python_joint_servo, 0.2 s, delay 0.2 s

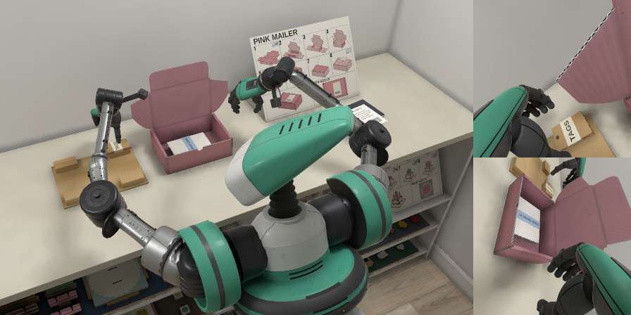R joints 102 47 -53 95 80 -80 -23, 644 -172 943, 30 -17 -94, 50 87 0, 44, tips 15 17 124, 21 76 125, 4 76 125, -13 77 121, -27 79 109. L joints 114 34 -74 60 68 -74 26, 767 237 901, -1 0 -100, -100 -1 1, 72, tips 15 -4 125, 21 -90 125, 4 -91 125, -13 -91 122, -27 -93 108. Torso joints 89. Base. Camera -506 453 1890, 67 -34 -66, -44 -90 2
right.servo_j([1.777, 0.817, -0.927, 1.665, 1.389, -1.390, -0.393])
right.gripper.move(0.044)
right.move_thumb(0.015, 0.017, 0.124)
right.move_index(0.021, 0.076, 0.125)
right.move_middle(0.004, 0.076, 0.125)
right.move_ring(-0.013, 0.077, 0.121)
right.move_little(-0.027, 0.079, 0.109)
left.servo_j([1.994, 0.593, -1.298, 1.048, 1.184, -1.286, 0.458])
left.gripper.move(0.072)
left.move_thumb(0.015, -0.004, 0.125)
left.move_index(0.021, -0.090, 0.125)
left.move_middle(0.004, -0.091, 0.125)
left.move_ring(-0.013, -0.091, 0.122)
left.move_little(-0.027, -0.093, 0.108)
torso.move(0.089)
base.move(0.000, 0.000, 0.000)

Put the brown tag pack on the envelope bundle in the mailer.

right.servo_j([1.777, 0.819, -0.927, 1.667, 1.390, -1.390, -0.393])
right.move_thumb(0.014, 0.017, 0.124)
left.servo_j([1.918, 0.612, -1.299, 1.072, 1.160, -1.211, 0.451])
left.gripper.move(0.067)
left.move_thumb(0.015, -0.007, 0.125)
left.move_index(0.021, -0.087, 0.125)
left.move_middle(0.004, -0.089, 0.125)
left.move_ring(-0.013, -0.088, 0.122)
left.move_little(-0.027, -0.090, 0.109)
